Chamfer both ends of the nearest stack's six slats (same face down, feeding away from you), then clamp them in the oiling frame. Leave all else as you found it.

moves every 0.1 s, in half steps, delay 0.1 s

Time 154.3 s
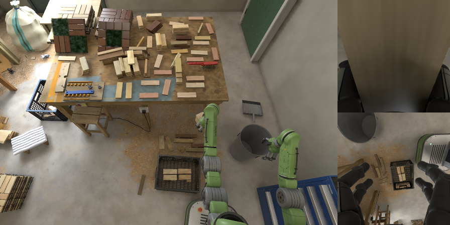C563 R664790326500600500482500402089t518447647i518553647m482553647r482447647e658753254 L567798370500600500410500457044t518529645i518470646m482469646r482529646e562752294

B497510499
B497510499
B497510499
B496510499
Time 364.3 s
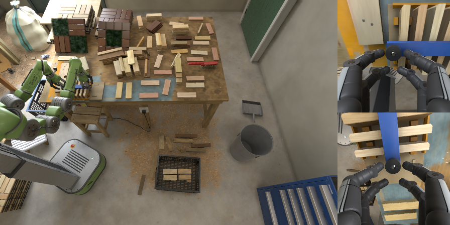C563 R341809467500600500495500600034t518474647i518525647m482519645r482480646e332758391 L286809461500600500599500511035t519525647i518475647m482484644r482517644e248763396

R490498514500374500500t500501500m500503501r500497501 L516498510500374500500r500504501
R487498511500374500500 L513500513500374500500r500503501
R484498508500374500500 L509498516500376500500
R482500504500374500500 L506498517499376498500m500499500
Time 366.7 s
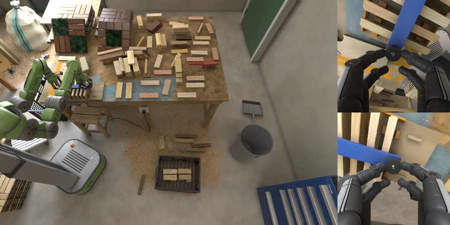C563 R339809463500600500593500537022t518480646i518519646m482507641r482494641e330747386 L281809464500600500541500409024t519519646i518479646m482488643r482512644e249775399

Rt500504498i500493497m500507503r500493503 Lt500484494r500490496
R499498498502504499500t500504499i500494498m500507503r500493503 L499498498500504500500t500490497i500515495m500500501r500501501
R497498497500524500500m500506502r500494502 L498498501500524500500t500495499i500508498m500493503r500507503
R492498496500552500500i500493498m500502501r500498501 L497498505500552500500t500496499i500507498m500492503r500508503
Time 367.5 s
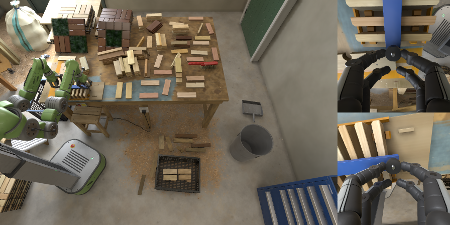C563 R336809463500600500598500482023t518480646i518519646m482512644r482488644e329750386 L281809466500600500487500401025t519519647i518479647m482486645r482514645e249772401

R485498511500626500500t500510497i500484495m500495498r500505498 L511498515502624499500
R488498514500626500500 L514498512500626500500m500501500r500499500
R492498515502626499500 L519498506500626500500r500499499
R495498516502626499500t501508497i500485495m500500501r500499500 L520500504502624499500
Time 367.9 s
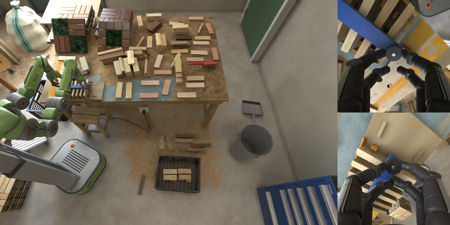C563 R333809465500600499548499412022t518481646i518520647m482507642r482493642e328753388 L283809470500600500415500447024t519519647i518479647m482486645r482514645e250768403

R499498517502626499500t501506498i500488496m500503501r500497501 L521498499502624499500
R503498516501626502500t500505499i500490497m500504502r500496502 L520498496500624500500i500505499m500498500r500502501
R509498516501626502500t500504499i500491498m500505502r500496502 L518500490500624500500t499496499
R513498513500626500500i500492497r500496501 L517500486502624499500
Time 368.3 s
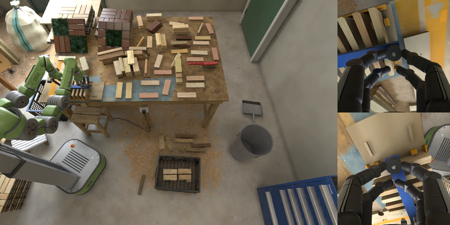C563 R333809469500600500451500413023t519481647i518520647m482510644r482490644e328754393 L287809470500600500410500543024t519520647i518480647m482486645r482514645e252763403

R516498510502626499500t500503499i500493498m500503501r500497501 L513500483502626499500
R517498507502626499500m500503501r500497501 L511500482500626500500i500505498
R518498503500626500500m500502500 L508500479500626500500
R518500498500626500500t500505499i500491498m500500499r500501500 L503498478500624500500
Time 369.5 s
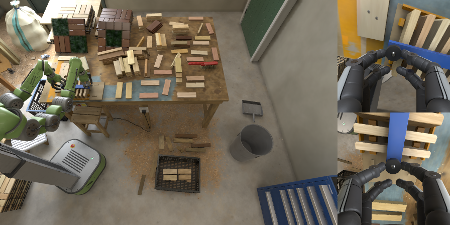C563 R341809467500600501505499600023t518479647i518519646m482511644r482489644e332762391 L286810461501600499600499503024t518519647i518480647m482488644r482512644e248759395

R494498483500602500500t500502499i500497499m500499500r500501500 L484498501502602499500t500498500i500502500m500499501r500501501e496504499
R494500489500570500500t500499500i500501500m500502501r500498501 L491498503502570499500t500501500i500499500m500497501r500502501
R497498497500516500500t500498500i500501500m500503501r500497501 L498500501501516502500i500499500m500496501r500503501
R503498503500462500500t500498500i500502500m500504500r500496500 L507500496501464502500t500502499i500498499m500496500r500504500
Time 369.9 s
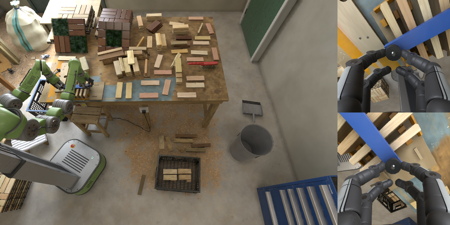C563 R340809464500600500562500578026t518478647i518520647m482511644r482490644e331763389 L283809462501600500583499445026t519520647i518478647m482487645r482513645e247760394

R505500509500416500500t500498500i500503500m500504500r500496500 L515500493500418500500t500502499i500497499m500496500r500504500
R506498513500390500500t500497500i500504500m500505500r500495500 L517498494500390500500t500504500i500495500m500493501r500507501
R503498516500378500500t500499500m500508502r500491502 L520498496500376500500m500493501r500508501
R499498515500376500500t500499500m500508502r500491502 L519498500500374500500i500499500m500494501r500507501
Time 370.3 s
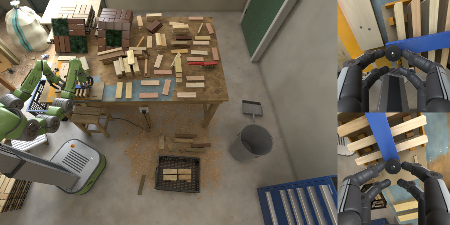C563 R341809466500600500516500599031t518476647i518523647m482515644r482485644e332761391 L285810461500600500600500492032t519523646i518475646m482482645r482517645e248762395

R492498515500374500500m500507502r500493502 L519498506499374498500t500501500i500501500m500496501r500505501
R490498514500374500500r500496501 L516498511499374498500m500497501
R487500511500374500500m500503501 L513498515500376500500
R484498509500374500500 L509498516500376500500
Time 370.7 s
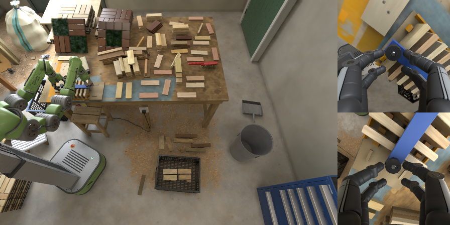C563 R340810470500600500434500575033t518475647i518525647m482523646r482477646e331756394 L289810463501600500569499573035t519525647i518474647m482476646r482524646e250767398

R482496504500374500500r500499500e494494506 L505498515500374500500e509508514
R480498498500374500500e492496502 L499498517500374500500
R481498494500376500500 L495498516497376499500
R480498492500376500500 L491498518499374498500e504508520
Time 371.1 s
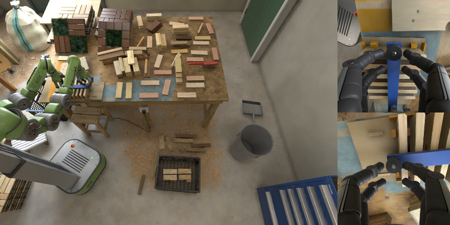C563 R337809472500600500400500495033t518475647i518525647m482525647r482476646e330755395 L290810466500600500487500599034t519525647i518475647m482475647r482524646e252769402

R484498489500374500500 L488500514500374500500e501504515
R486500483500374500500e494500489 L485498511500376500500e499502511
R491500480500374500500e498508492 L481498506500374500500e495500504
R493500479500376500500 L480498502500374500500
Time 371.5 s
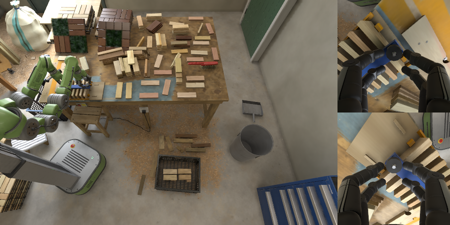C563 R333809470500600500442500419033t518475647i518525647m482525647r482475646e328753393 L288810470501600500414501552034t519525647i518475647m482475647r482524646e253770405

R498496480500376500500 L480498496500376500500
R501500479500374500500 L480500492498374501500
R508498480500374500500 L482498489500374500500
R510498480500374500500 L485498486500376500500
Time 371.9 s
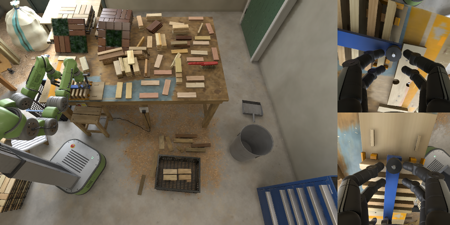C563 R333809466500600500527500404033t518475647i518525647m482525647r482475646e328754389 L284810470501600500406501465034t519525647i518475647m482475647r482524646e251773404

R513498483500374500500 L488498483500376500500
R517498486500374500500t500503500i500497500m500497500r500502500 L491498480498374501500t500497500i500503500m500503500r500498500
R518498492500376500500t500505500i500495500m500495500r500504500 L495498478498374501500t500495500i500505500m500505500r500496500
R519498494500380500500t500505500i500495500r500504500 L499498479500380500500t500495500i500505500r500496500
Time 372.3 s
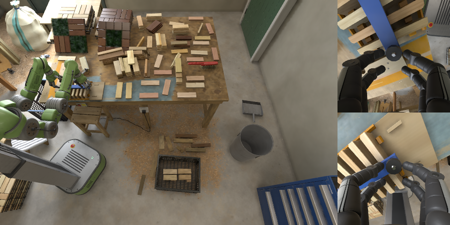C563 R336809463500600501596500471031t518476647i518523647m482523647r482476646e329751385 L281809466500600500479500402032t519523647i518476647m482477647r482524646e249775401

R516498499500398500500t500505500i500495500m500496500r500504500 L503500482500400500500t500496500i500505500m500504500r500496500
R511498501500426500500t500505498i500493497m500494498r500506498 L504500486500426500500t500495498i500507498m500506498r500494498
R506498500499460498500t500514495i500480492m500481493r500518493 L504498492500460500500t500487495i500520492m500518493r500482493
Rt500520491i500471486m500474487r500526488 L501498496500486500500t500481492i500528487m500526488r500475489
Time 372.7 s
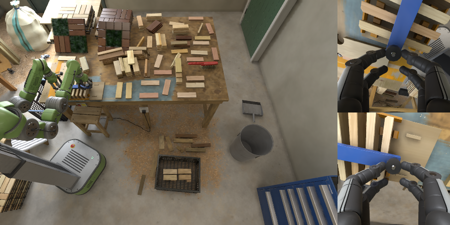C563 R338809463500600500594500534024t518480647i518520647m482517646r482482645e330749386 L281810464500600500542500409024t518519646i518479647m482483646r482517645e249775399

R499498498500498500500t500517492i500475489m500482491r500518492 Lt500484493i500524489m500517492r500483492
Rt500517494i500477491m500492497r500508498 Lt500485494i500522491m500507497r500493497
Rt500514496i500481493m500496500r500504500 Lt500488496i500518494m500503500r500497500
R499498498500504500500t500511496i500484494m500499500r500501500 L499496498500504500500t500490497i500515495m500500501r500500501
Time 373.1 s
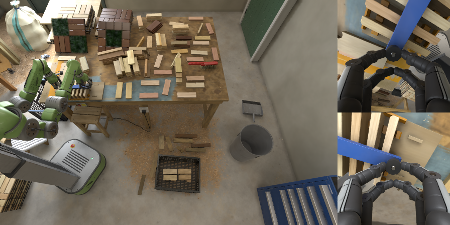C563 R339810463500600500593500537022t519481646i518519646m482506642r482494642e330748386 L281810463500600500544500410023t518518646i518480646m482494642r482507641e249775399

R497498497500524500500t500510497i500486496m500500501r500499501 L498498501500524500500t500492497i500513496m500499501r500502501
R492498496500552500500t500508497i500489497m500503501r500496501 L497498505500552500500t500493498i500511497m500497501r500503501
R488498496502584499500t500506498i500492498m500505502r500494502 L497498511500584500500t500495499i500508498m500495502r500505502
R484498497502610499500t500505499i500493498m500506502r500494502 L499498515502610499500t500496499i500507498m500494502r500506502
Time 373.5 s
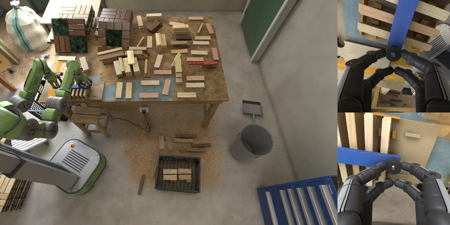C563 R337809463500600500600500503023t518480647i518519647m482508643r482490643e329750386 L281810465500600500512500401024t519519647i518479647m482491643r482510643e249773400

R482498502500624500500t500504499i500495499m500506502r500494502 L502498518502622499500t500497499i500506498m500494502r500506502
R483500506500626500500 L508498516502624499500i500505499m500495502r500505502
R484500509500626500500t500504499m500503501r500497501 L511498515500626500500
R487500513500626500500 L514498512500626500500t500495498i500507498m500501500r500499500
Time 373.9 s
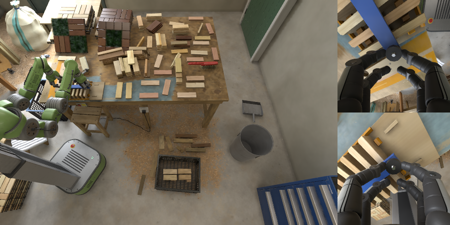C563 R334809464501600500574500433024t518480647i518520647m482514645r482485645e328753387 L282810468500600500440500420024t519520647i518479647m482486645r482516645e249771402

R492498515500626500500i500494498 L518498509502626499500m500502499
R495500516502624499500 L520498504502626499500
R499500517502626499500 L521498499502626499500t500494498i500507498r500498499
R503498516501626502500 L520498496500624500500t500493498i500508498m500502499r500497499
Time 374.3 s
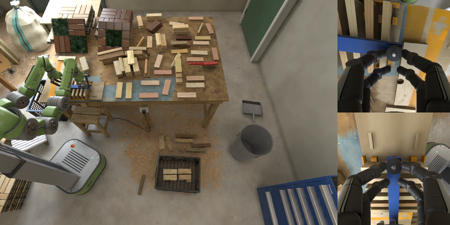C563 R333810468501600500483500402024t518481647i518521647m482515645r482484646e328755391 L286810470500600500400500509024t519520647i518480647m482487645r482514645e251766403

R509498514501626502500 L520498491500624500500t499492498i500509497m500503499
R511498513502626499500 L519498487500626500500
R516498510502624499500 L513498483502626499500t499493498m500501500
R517498507500626500500e506504506 L510498480502626499500t500494498i500507498m500499500r500501500e497462484
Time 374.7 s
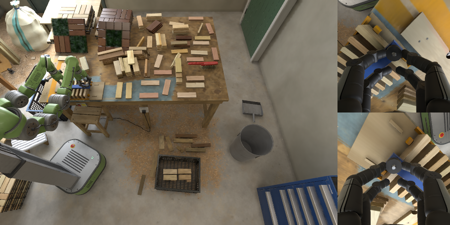C563 R334810471500600500418500442024t518480647i518521647m482515645r482484646e328755394 L289810469500600500436500576023t519519647i518480647m482489644r482512644e252763403

R520500502500626500500e509502510 L508498479502626499500t500495499i500506499m500497501r500503501
R520500498500626500500e509502503 L503498478500624500500t500496499i500505499m500496501r500504501
R518498492502626499500e506504500 L499500477500624500500i500504499e494502487
R518498490502626499500r500501500e509512495 L495500478500626500500t500497499m500497501r500503501e494516487
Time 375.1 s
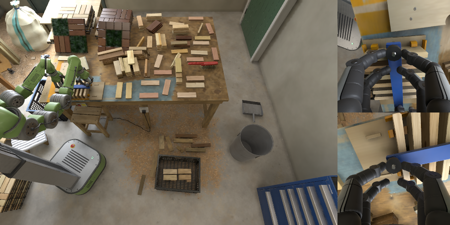C563 R338810471500600500404500527024t518480647i518520647m482515645r482484646e330756395 L290810465501600500519500598024t519520647i518479647m482487645r482515645e251756399

R514500485500626500500e506510500 L489500480500626500500i500504499e492514488
R513500481500626500500e507516489 L486500482500626500500r500501500e492506488
R508498480500626500500e504518486 L483498487500626500500t500496499i500506499m500501500r500499500e490504489
R504498480502626499500e503510495 L480498492500626500500i500506498e491508492
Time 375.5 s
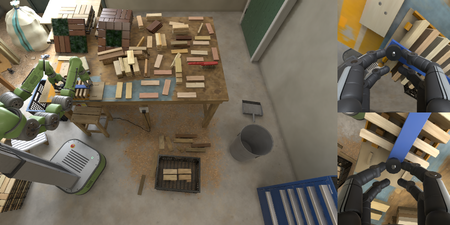C563 R341810469500600500461500592024t518480647i518520647m482515645r482485646e332758393 L288810461501600500589500546025t519519647i518479647m482485646r482517646e249758396

R499500479500626500500e500504494 L480500496500626500500e492508496
R496500480500622500500t500504499i500496499 L481500500502622499500i500505499e495502497
R492500484502600499500t500501500i500499500e498512492 L484500503502602499500t500499500i500502500e496504501
R494500489502570499500t500499500i500501500r500499500 L491498503500570500500t500501500i500499500m500499500r500501500e499502504
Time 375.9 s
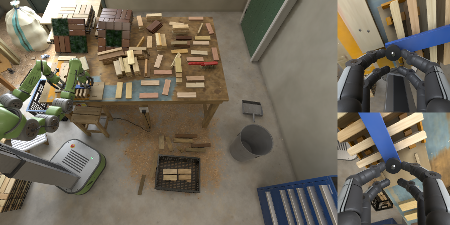C563 R341810465500600500545500589024t518479647i518520647m482515645r482485646e332761390 L284810461501600500593499462025t519519647i518479647m482486645r482515646e247760394

R499498496500516500500i500501500m500502500r500498500 L498498501500516500500t500502500i500499500m500498500r500502500
R503500503500464500500t500498500i500502500m500503500r500497500 L505500496500464500500t500502500i500498500m500497500r500503500
R506498511500418500500t500498500i500503500m500504500r500497500 L513500494500418500500t500503500i500498500m500496500r500504500
R506498513500390500500t500496499i500505499m500507500r500494500 L519498494498388501500t500505499i500496499m500493500r500506500
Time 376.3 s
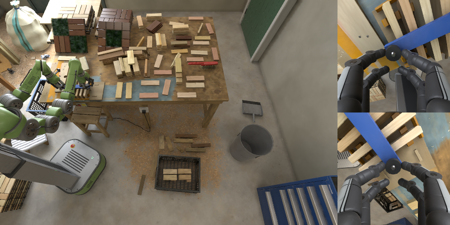C563 R341810465500600500537500593029t518477648i518522647m482517645r482482646e331761390 L284810461501600500596499471030t519522647i518477647m482483645r482518646e247762395

R503496516500376500500i500503500m500507501r500494501 L520498498500376500500i500498500m500493501r500506501
R499498515500374500500t500499500r500495501 L520498502500374500500t500502500i500499500
R493498517500374500500m500503501r500497501 L518500505500374500500m500497501r500503501
R490498514500374500500t500501500 L516498510500374500500
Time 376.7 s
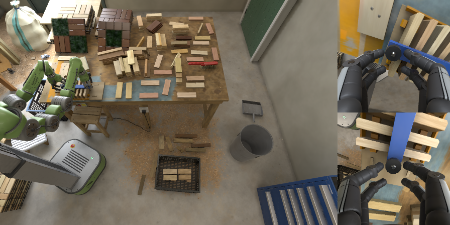C563 R341810469500600500452500588035t518475647i518525647m482524646r482476646e332757393 L288810462501600500583499556035t519526647i518474647m482477646r482524647e250766397

R487498511500374500500m500501500r500499500 L513498513500376500500
R484498508500374500500m500501500r500499500 L509498516500376500500m500499500
R482498504500376500500 L504498518499376498500
R481498500500376500500 L500498519499374498500
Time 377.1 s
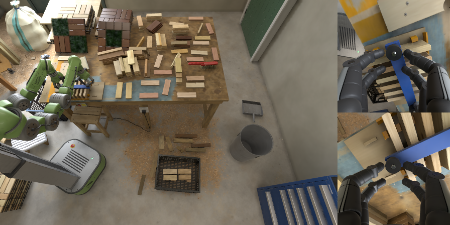C563 R338810471500600500404500528034t518475647i518525647m482525647r482476647e331754395 L290810465500600500520500598035t519525647i518474647m482476646r482524647e252769400

R482498495500374500500 L495498518500374500500e507504521
R480498492500374500500e492514494 L490498516498376501500e503494516
R483498487500374500500 L487498513500374500500e499496511
R486502482500376500500 L484500509500374500500e499506511
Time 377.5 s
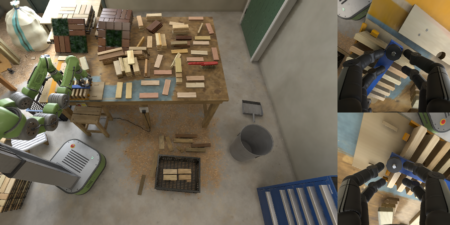C563 R334810471500600500418500443034t518475647i518525647m482525647r482475647e329753394 L289810469501600500436500577035t519525647i518475647m482475646r482524647e253770404

R492494484500376500500e498496492 L484496508500374500500e496500506
R495502478498374501500 L480500502500376500500
R498498480500374500500 L480498498500376500500
R501500477500374500500 L481498494500374500500
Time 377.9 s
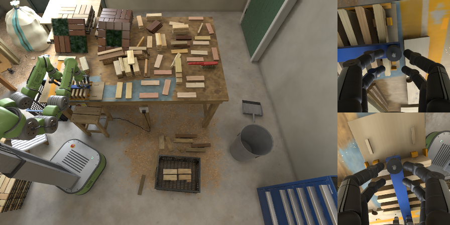C563 R333810467500600500504500400034t518475647i518525647m482525647r482475647e328755390 L285810470500600501401501487035t519525647i518475647m482475646r482524647e252772405

R506498479500374500500 L482498489500374500500
R511498482500374500500 L482498485500374500500
R514498485500376500500 L488498483500376500500
R517500486500376500500t500503500i500496500m500497500r500503500 L491500480498376501500t499496500i500504500m500502500r500497500
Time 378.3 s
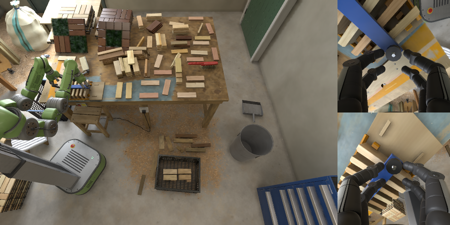C563 R334810464500600500574500432034t518475647i518525647m482525647r482475647e328754387 L282810468500600501439501421035t519525647i518475647m482475646r482524647e250775403

R518498490500374500500t500506500i500494500m500495500r500505500 L497498478497376499500t499494500i500506500m500505500r500495500
R519498494500378500500i500494500r500505500 L499498477500378500500t500494500i500506500r500495500
R516498497500400500500t500502500i500498500m500498500r500502500 L503498482500400500500i500502499m500505500r500496500
R511498501500426500500t500509496i500488495m500490496r500510496 L504500486500426500500t500495498i500508497m500505498r500494498
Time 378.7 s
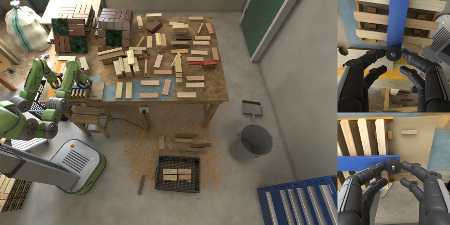C563 R338810463500600500599500512026t518479647i518521647m482521647r482480647e329751385 L281810464500600500521500402026t518520647i518478648m482479646r482520647e249775400

R506498500500460500500t500516494i500478491m500480492r500520492 L504500492500460500500t500489495i500517493m500513495r500486494
R502498499500484500500t500517493i500476490m500479491r500521491 Lt500487494i500521492m500516493r500483492
Rt500510496i500486495m500494498r500506498 L499498498500498500500t500489496i500518494m500510496r500489496
Rt500505498i500494498m500508503r500492503 Lt500489496m500504499
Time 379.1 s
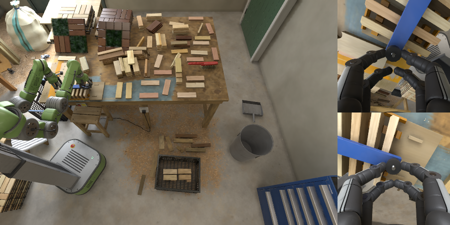C563 R339810463500600500593500537022t518481646i518519646m482506641r482494641e330750386 L281810463500600500545500410023t518518646i518480646m482493641r482506641e249775399

R499498498500506500500t500503499i500495499m500509504r500491504 L499496498500504500500t500490497i500516495m500500501r500500501
R497498497500526500500i500496499m500508503r500492503 L498496501500524500500t500491497i500514496m500499501r500501501
R492498496500552500500i500495498r500496501 L497498505500552500500t500492497i500513496m500498501r500503501
R486498496500584500500t500505498i500494498m500501500r500499500 L497498511500586500500t500494498i500510497m500496501r500504502
